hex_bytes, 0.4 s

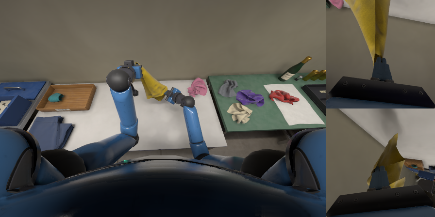R 8 604 484, -58 43 69, -50 47 -72, 2. L -138 379 462, 5 47 88, -100 4 4, 2. Base. Head 0 60. Camera 861, 0 87 50, 100 0 0

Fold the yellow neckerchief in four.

7E171478D7BF8AF676F6989B8B17D28D77F9B28FF0800800800800800
